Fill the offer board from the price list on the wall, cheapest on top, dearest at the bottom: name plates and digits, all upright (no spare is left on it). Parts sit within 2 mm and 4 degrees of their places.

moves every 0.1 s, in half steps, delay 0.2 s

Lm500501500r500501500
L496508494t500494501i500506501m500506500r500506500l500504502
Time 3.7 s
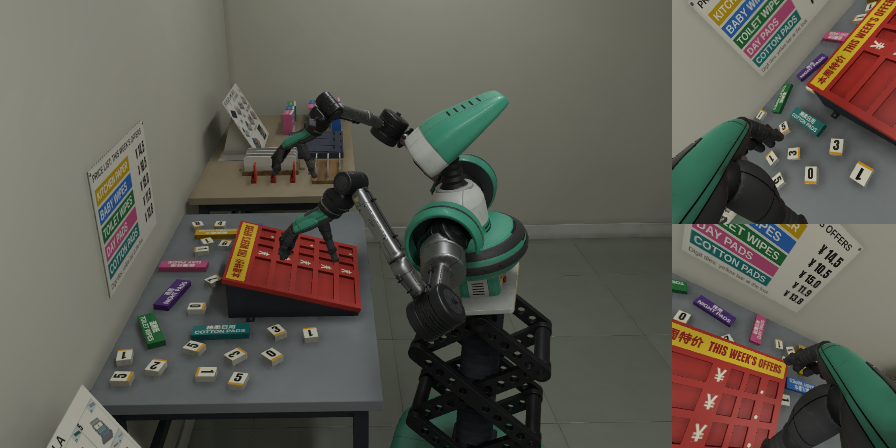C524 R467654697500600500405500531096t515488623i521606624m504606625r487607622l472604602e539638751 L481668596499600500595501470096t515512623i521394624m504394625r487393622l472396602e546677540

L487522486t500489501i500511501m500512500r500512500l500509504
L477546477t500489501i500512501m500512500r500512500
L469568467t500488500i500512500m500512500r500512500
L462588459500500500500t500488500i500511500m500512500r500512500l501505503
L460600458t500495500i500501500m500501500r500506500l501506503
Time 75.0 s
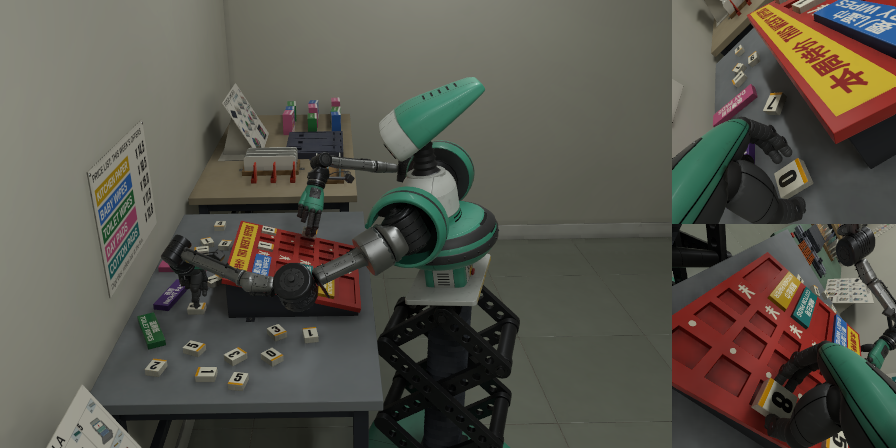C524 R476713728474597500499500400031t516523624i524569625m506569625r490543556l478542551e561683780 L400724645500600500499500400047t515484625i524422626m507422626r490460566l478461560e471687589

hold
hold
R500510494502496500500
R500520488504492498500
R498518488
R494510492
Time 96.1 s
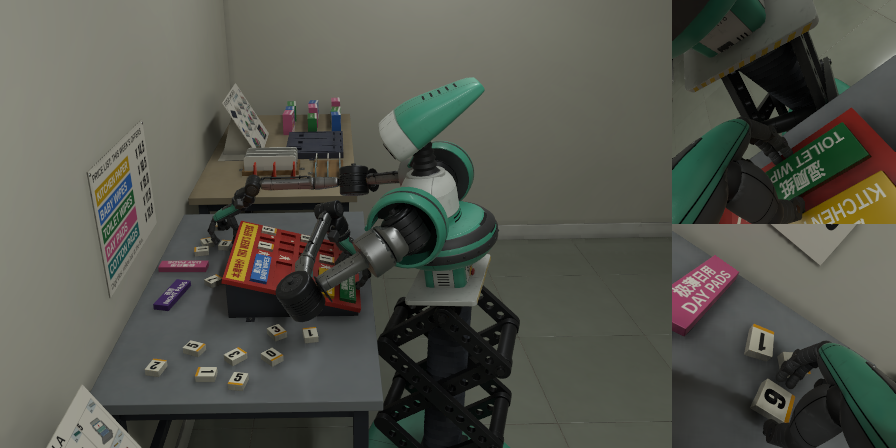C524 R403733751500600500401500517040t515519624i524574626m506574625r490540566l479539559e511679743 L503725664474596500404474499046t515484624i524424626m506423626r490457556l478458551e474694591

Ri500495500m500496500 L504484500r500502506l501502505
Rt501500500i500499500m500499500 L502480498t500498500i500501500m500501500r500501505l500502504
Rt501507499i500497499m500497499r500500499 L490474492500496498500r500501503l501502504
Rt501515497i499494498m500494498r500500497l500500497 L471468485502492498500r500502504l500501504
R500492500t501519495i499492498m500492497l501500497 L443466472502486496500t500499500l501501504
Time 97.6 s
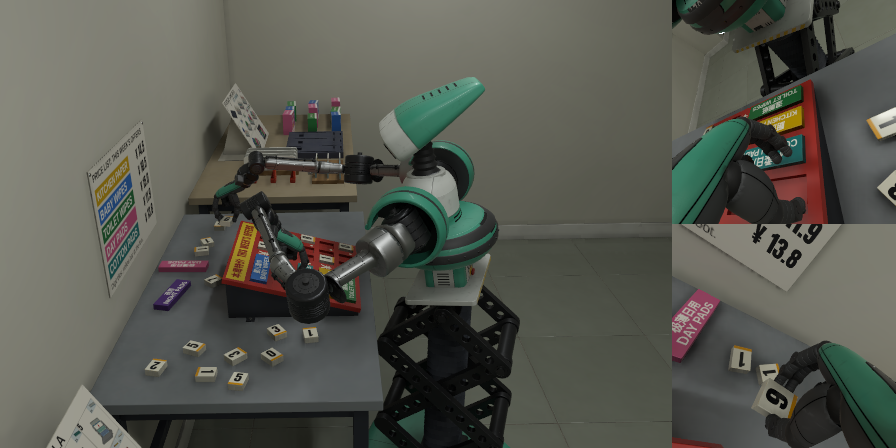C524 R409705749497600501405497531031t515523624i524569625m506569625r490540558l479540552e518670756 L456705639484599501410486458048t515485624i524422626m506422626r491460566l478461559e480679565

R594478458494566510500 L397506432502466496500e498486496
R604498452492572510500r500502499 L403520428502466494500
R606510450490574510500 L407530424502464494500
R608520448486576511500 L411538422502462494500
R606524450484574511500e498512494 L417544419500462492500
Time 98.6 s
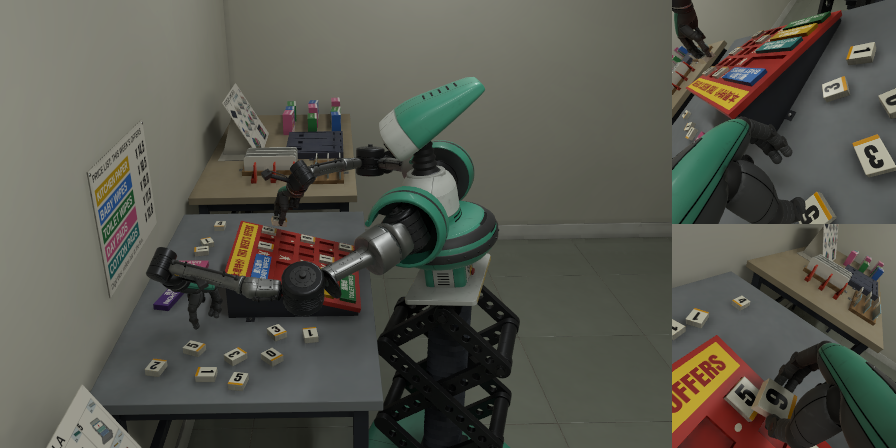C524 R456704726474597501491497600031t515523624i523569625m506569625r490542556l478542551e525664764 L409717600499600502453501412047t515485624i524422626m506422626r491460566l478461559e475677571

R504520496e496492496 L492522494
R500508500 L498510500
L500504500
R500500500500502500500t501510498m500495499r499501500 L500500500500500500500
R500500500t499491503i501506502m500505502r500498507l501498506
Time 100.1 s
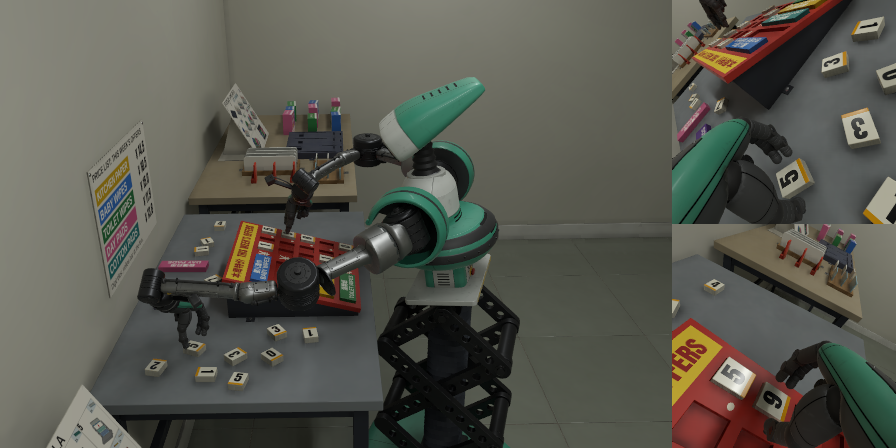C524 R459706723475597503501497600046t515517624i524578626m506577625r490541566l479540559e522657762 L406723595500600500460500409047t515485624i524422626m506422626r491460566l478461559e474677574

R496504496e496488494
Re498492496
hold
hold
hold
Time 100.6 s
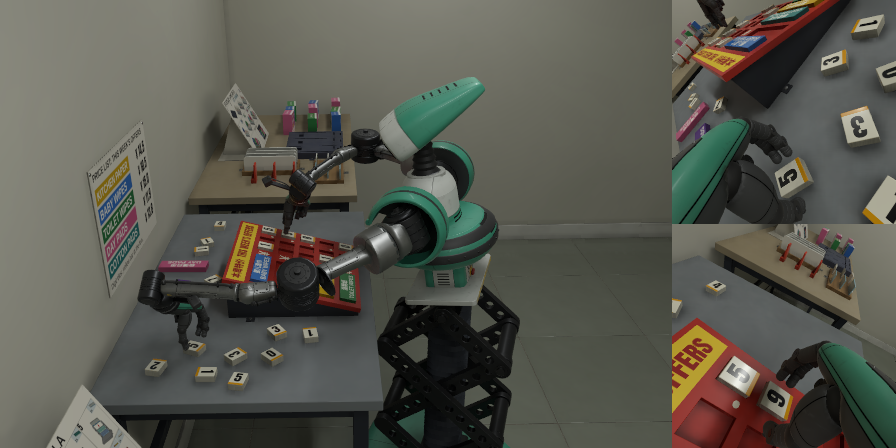C524 R458706722476597504501496600047t515516624i524578626m506578625r490541566l479540559e521654760 L405724595500600500460500409047t515485624i524422626m506422626r491460566l478461559e474677574

L500500500
hold
R502498500t500503500i500499500m500499500 L498506508
R502494500t501508499i500496499m500497499r500500498l500500499e502488502 L493516520
R504488500t500503500i500499500m500499500r500499500l500499500e502480500 L491526524
R504486500t500499500i500499500m500499500e502478498 L493528514500498500500
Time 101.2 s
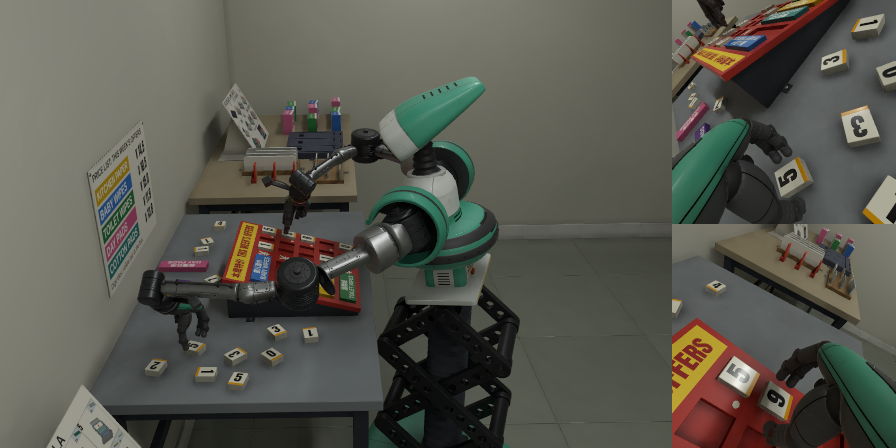C524 R458706722476597504501496600045t515517624i524578626m506577625r490541566l479540559e521654760 L405725596500600500460500408047t515485624i524422626m506422626r491460566l478461559e473677576

R504484500r500500501e504478500 L498524506t500494500i500506500m500506500
R506484500e504476500 L502518500t500490500
R508482508502498498500t500494500i500505500m500506500e508472502 L502512500t500495500i500506500m500506500
R511478520502494496500t500493500i500506500m500507500e520464511 Lt500496500i500506500m500506500
R516480541502486494500i500506500e539454524 Li499502499m500502499
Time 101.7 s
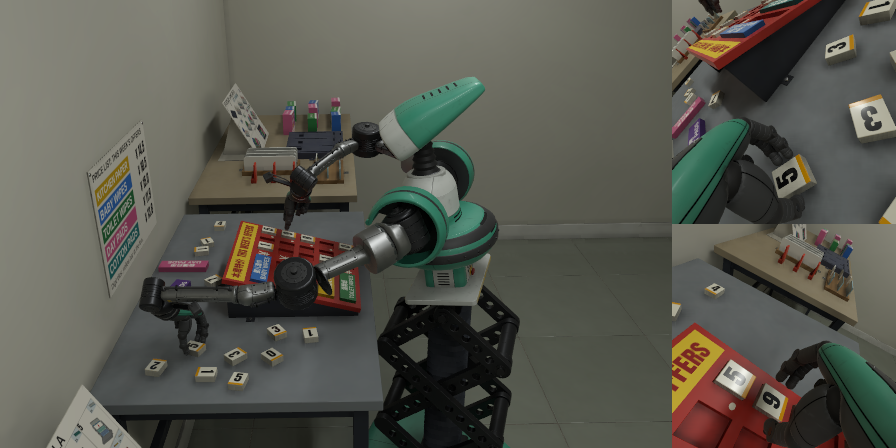C524 R459702723476597504501496600043t515518624i524576625m506576625r490540566l478539559e522647760 L404732599500600500460500408036t515478624i524427626m506427626r491460566l478461559e473679578

R523486565504480490500e560460538 Lt501490498i499504499m500504498r499500498l500500499
R525492585504474488500e574480553 Lt502482495i499506498m500506497r500500497l501500497
R528500599501468486500e591500562 Lt502481495i499508499m500507498
R528508607501466484500e596512560 L500494502t502482495i499510498m500509497r500500497l501499497
R530516607501466484500 L500486502t501483496r500500497l501499497
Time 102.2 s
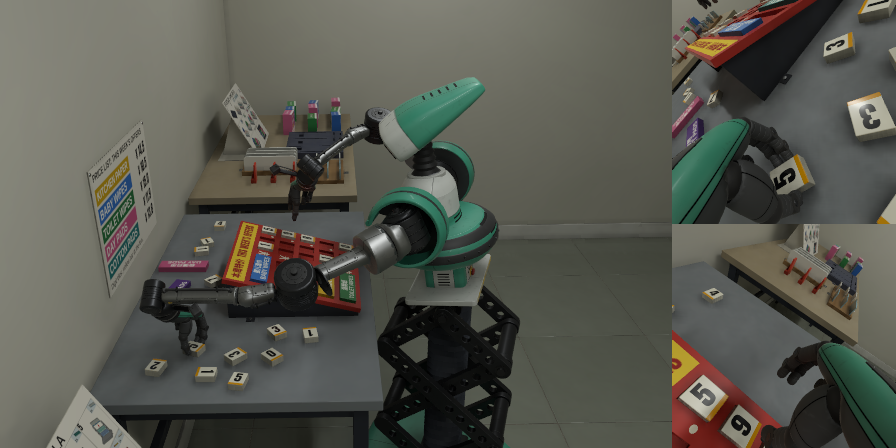C524 R464699738484599503484494598056t515511624i524583625m506583625r490540566l478539559e539640772 L404732599500600500460500408031t515476624i524430625m506429625r490460564l479461558e473679578

R530524599501468486500 L502474502
R526526589502472488500 L504462504r500500497l500500498
R521526571502478490500 L511448516
R514520551502484492500 L521432531500498502500i499509498m499509498r500499497l500500498
R509512530500490496500 L534422549500494504500
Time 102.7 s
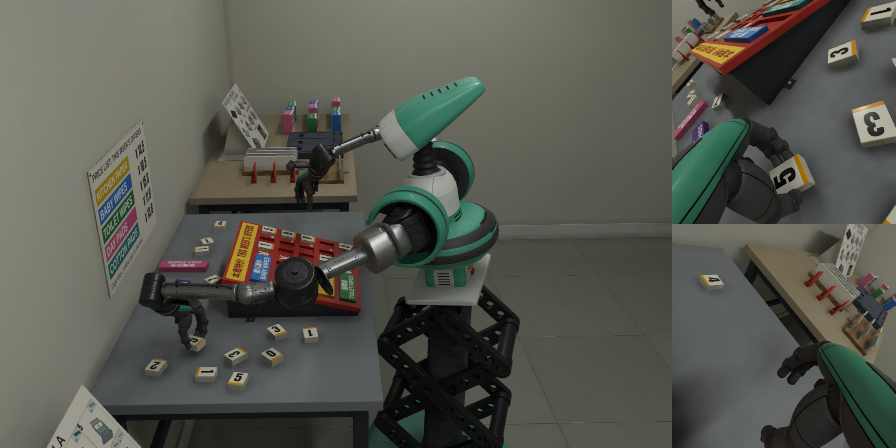C524 R472705764497600500456499590056t515511624i524583625m506583625r490540566l478539559e561648782 L405726600500600500460500408031t515476624i524430625m507430625r491460560l479460554e474678575

R504504512 L547416562500492504500
L555420574502494502500t501484496m500508497r499499498l500499499
L557426580502494502500i499508498e517488471
L559440586502492504500t501485496r499499499
L566458593502490504500m500507498r500498499l500499499
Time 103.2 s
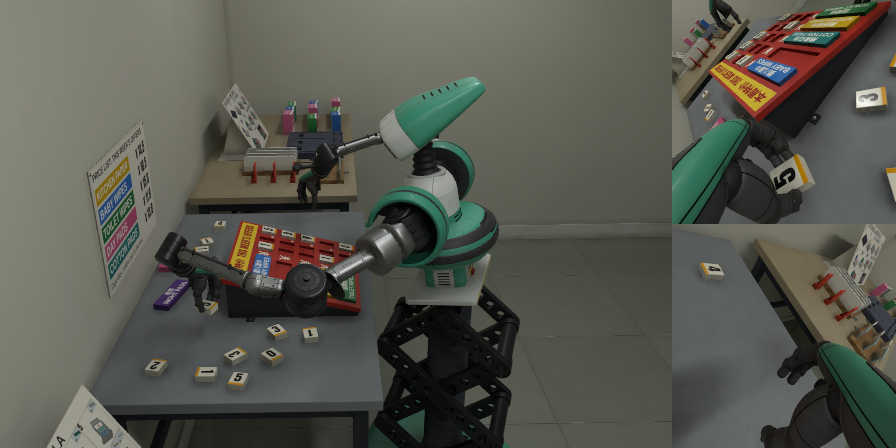C524 R474707769500600500450500587056t515511624i524583625m506583625r490540566l478539559e564649783 L416705616496600500465498406031t515476624i524430625m506430625r490459557l479459552e480676565

L572476599502490504500
L574490603502490506500t501483496
L574500603502490506500
L574506605504490506500
L574512605504492506500e489512520
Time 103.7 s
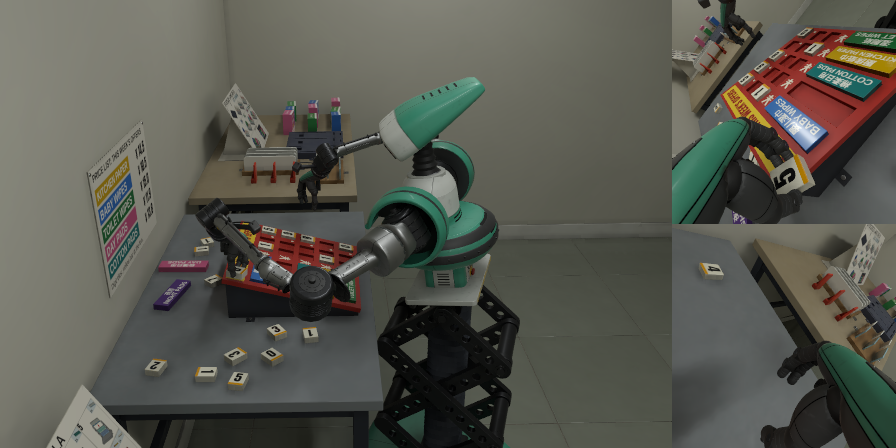C524 R474707769500600500450500587056t515511624i524583625m506583625r490540566l478539559e564649783 L433698641491600499473497404031t515476624i524430625m506430625r490457556l478458551e481678563

L574516603502492506500e483512531
L574516603502490506500e478518541
L574518603504490506500e474522553
L574520603504490506500
L574518603502492506500
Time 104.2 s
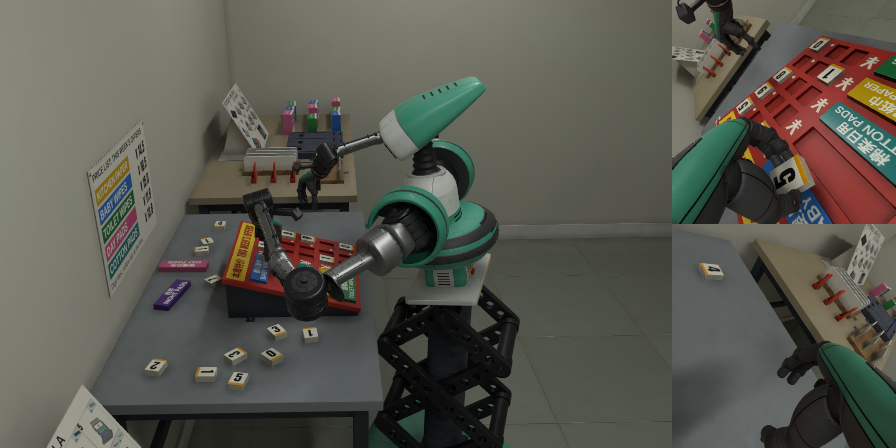C524 R474707769500600500450500587056t515511624i524583625m506583625r490540566l478539559e564649783 L453701668486599499482497402031t515476624i524430625m507430625r490457556l478458551e476682573

L574518603502492508500
L574518603502490508500
L574520603504490508500
L574520603504492508500
L570520599502492506500
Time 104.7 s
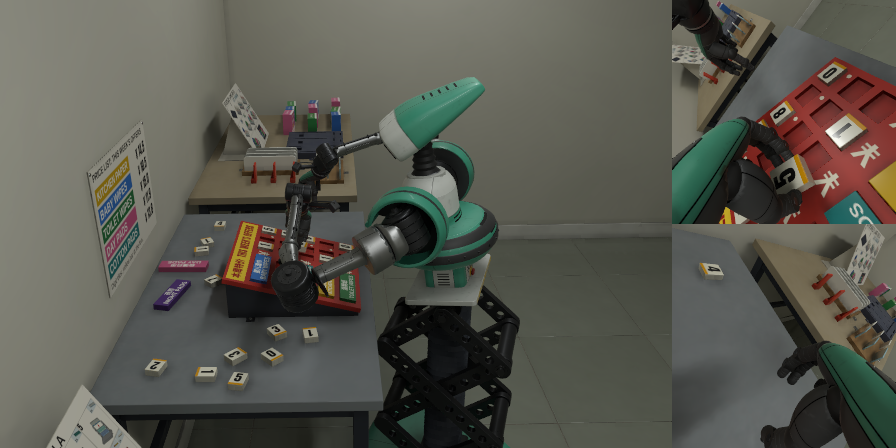C524 R474707769500600500450500587056t515511624i524583625m506583625r490540566l478539559e564649783 L472707696480598499491498400031t515476624i524430625m507430625r490457556l478458551e470688596

L568522595502492506500
L557526582502492506500
L540528560502494506500
L522526537502496504500
L507522518
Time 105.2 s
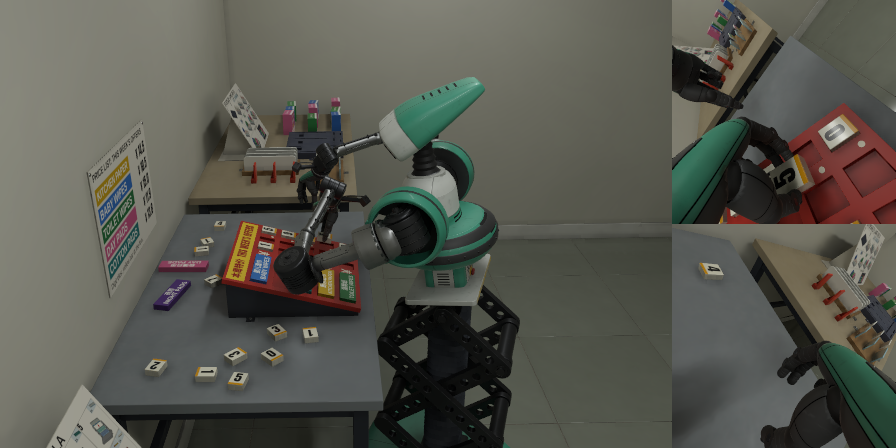C524 R474707769500600500450500587056t515511624i524583625m506583625r490540566l478539559e564649783 L489713720475597499498499400031t515476624i524430625m507430625r490457556l478458551e472691622

L500514506
hold
L500502500
Le498494496
hold
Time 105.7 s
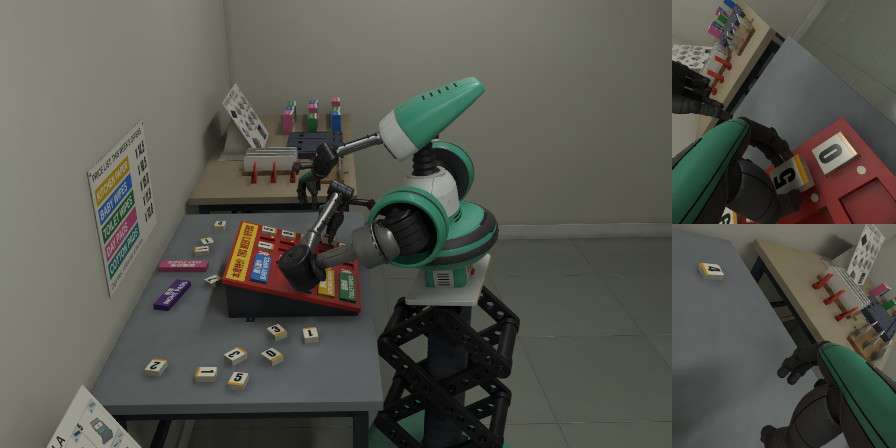C524 R474707769500600500450500587056t515511624i524583625m506583625r490540566l478539559e564649783 L491717724474597500499500400031t515476624i524430625m507430625r490457556l478458551e473693623

hold
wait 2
L500500498
R498500498
hold
hold
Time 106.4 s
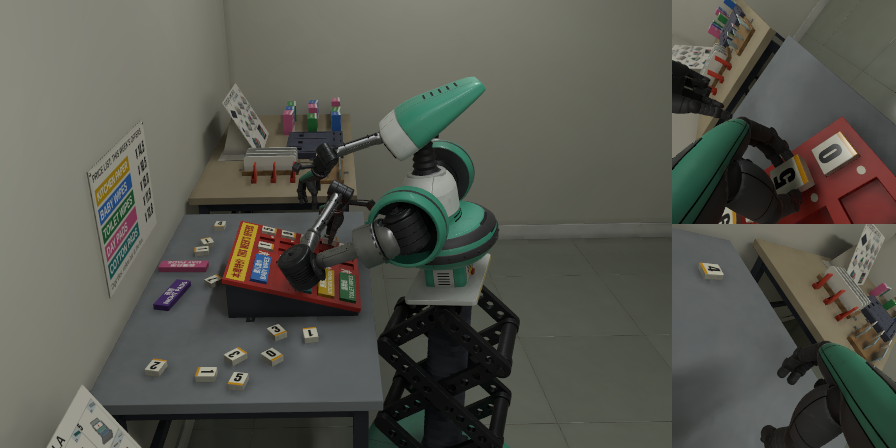C524 R474707769500600500450500587056t515511624i524583625m506583625r490540566l478539559e564649783 L491717723474597500499500400031t515476624i524430625m507430625r490457556l478458551e473692623

hold
R502498500 L496502502504498500500
L494508504506494500500
L492510504
L492508504
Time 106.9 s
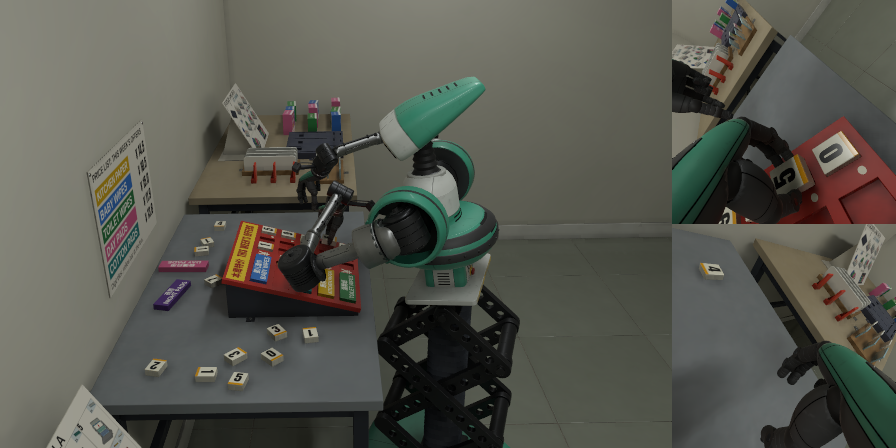C524 R474707769500600500450500587056t515511624i524583625m506583625r490540566l478539559e564649783 L490718724474597502501502400031t515476624i524430625m507430625r490457556l478458551e473693622

L494508504
L496508504
L498508500
L498508498
Lt502484496m499508497
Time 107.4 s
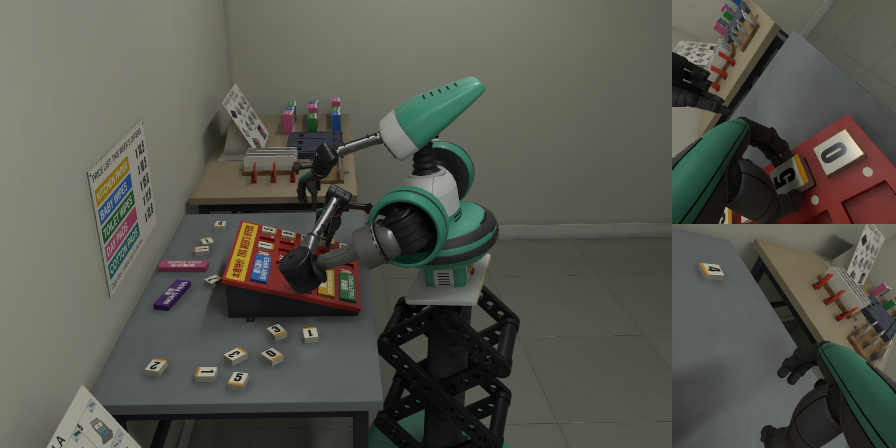C524 R474707769500600500450500587056t515511624i524583625m506583625r490540566l478539559e564649783 L488720725474597502502502400031t515476624i524430625m507430625r490457556l478458551e474694622

L500502500
hold
hold
R494504510500510500500 Lt502487497i500506499m500506498
R487510523500520500500 Lt501496499i500502499m500502499
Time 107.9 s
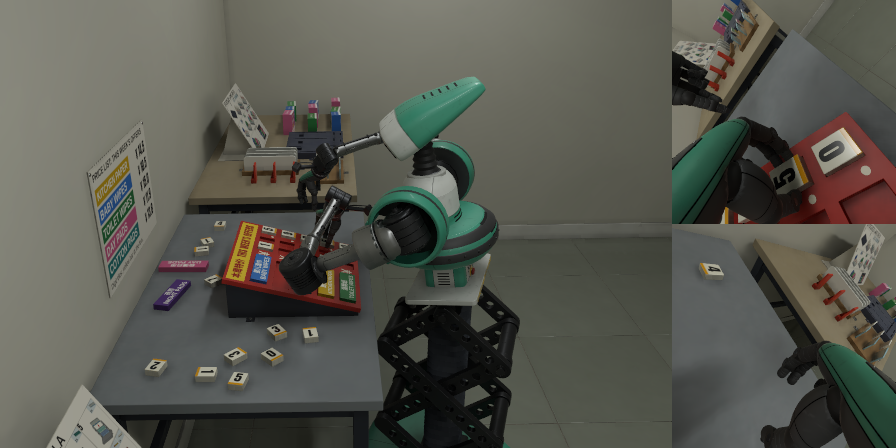C524 R474707769500600500450500587056t515511624i524583625m506583625r490540566l478539559e564649783 L488721725474597502502502400031t515476624i524430625m506430625r490457556l478458551e474694622

R477518537500534498500 Lt500501500i500499500m500499500
R470526549500548498500 L500498498t500501500i500499500m500499500
R462536560500558500500 L502494498t500502500i500498500m500498500
R461546564500562500500e425510475 L502490500t500502500i500498500m500498500
R462548562502558500500e427514471 L504486500t500504500i500496500m500496500
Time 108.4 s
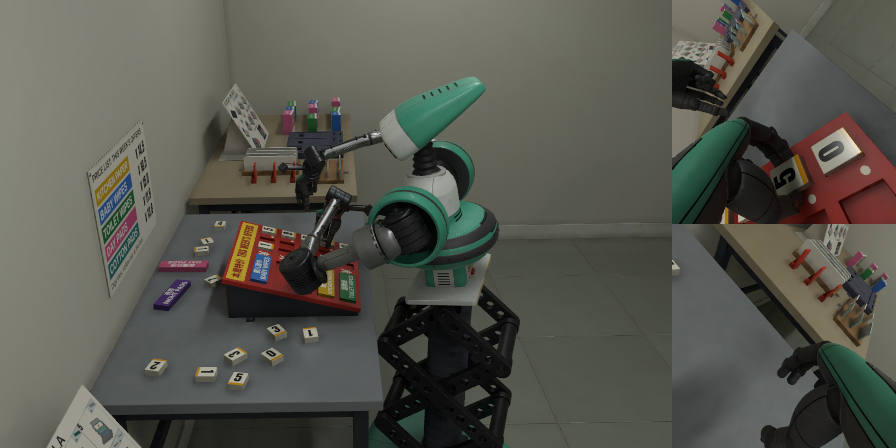C524 R468713780500600499484501599056t515511624i524583625m506583625r490540566l478539559e552650780 L488721725474597502502502400035t515478624i524428625m506428625r490457556l478458551e474694622

R468546553502550500500e435520471 L504484500m500497500r500501502l500501501
R478538539500538502500e451520476 L504482498r500502504l500501504
R487526525500526502500 L504482496t500503500i500498500m500498500r500503505l501502506
R492512512502512500500 L499472486500496500500i500498500m500498500r500502506l500500504
L493464470502492498500r500500504l500500502
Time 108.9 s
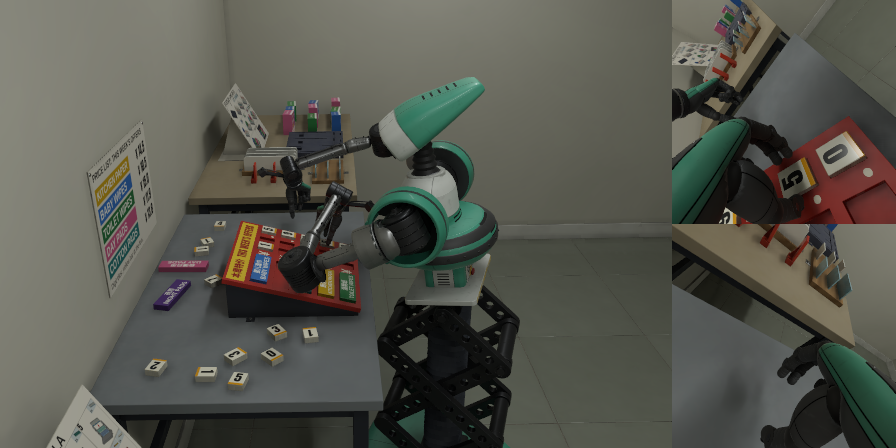C524 R460724793500600499524501597056t515511624i524583625m506583625r490540566l478539559e537654773 L489717724474597502502502400043t515482624i524424625m506424625r490459559l478460554e473693623

L480458447504484496500r500499504l500500502
L467458425506478494500r500500502
L458462406506472492500r500500502
L452468396504470492500l500500501e496492402
L450472392504468490500r500500501e502488396
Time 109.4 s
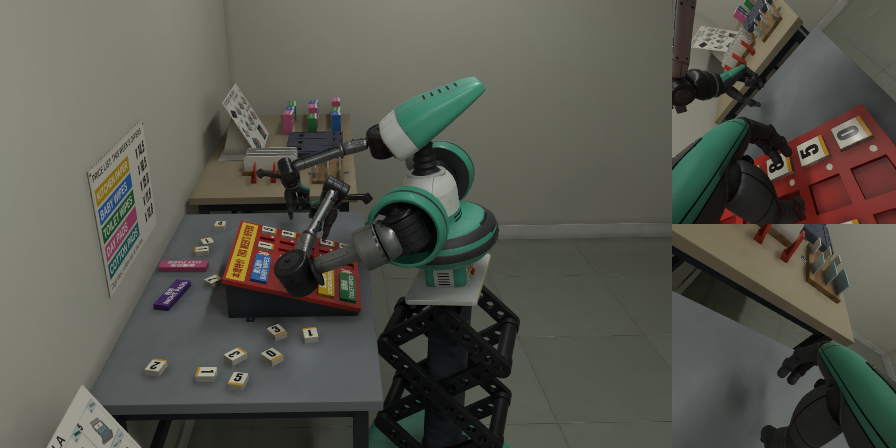C524 R460724793500600500526500597056t515511624i524583625m506583625r490540566l478539559e536655773 L483706709478598502518507402046t514484624i524423625m506422625r490459565l478460558e471692609

L450474392504468490500e512486393
L450480390504466490500l501500501
L449484388502466492500
L449488388502466490500l501501501
L447492388502466490500
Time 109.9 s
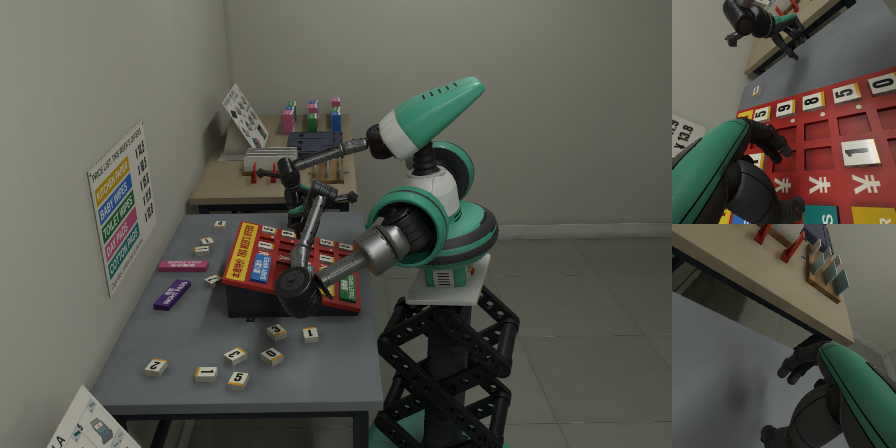C524 R460724793500600500526500597056t515511624i524583625m506583625r490540566l478539559e536655773 L470700680486599502547508412046t514484624i524423625m506422625r490459566l479460559e475688580

L447496388502466490500
L447500388500466490500
L449502388500468492500
L450504390500468492500
L454506398500468492500
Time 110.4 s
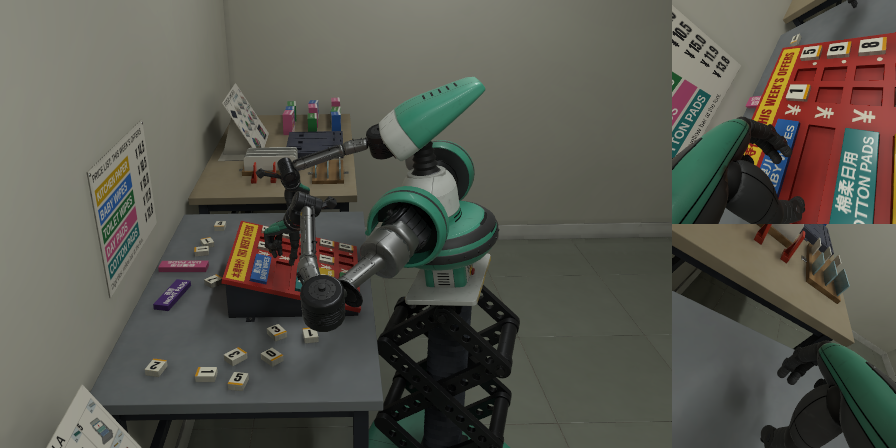C524 R460724793500600500526500597056t515511624i524583625m506583625r490540566l478539559e536655773 L457700650494600501572505430046t514484624i524423625m506422625r490459566l479461559e492675551

L458508410500472492500
L467508431500480494500
L478506453500486496500
L489504476
L498502492
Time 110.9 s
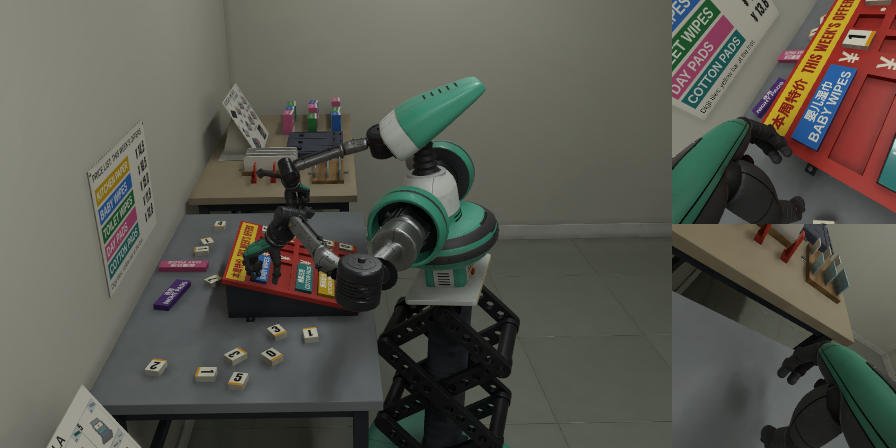C524 R460724793500600500526500597056t515511624i524583625m506583625r490540566l478539559e536655773 L447702629500600501585500447046t514484624i524423625m506422625r490459566l479461559e508656540

L500500498
hold
hold
B501496506
B502489518
B504481530
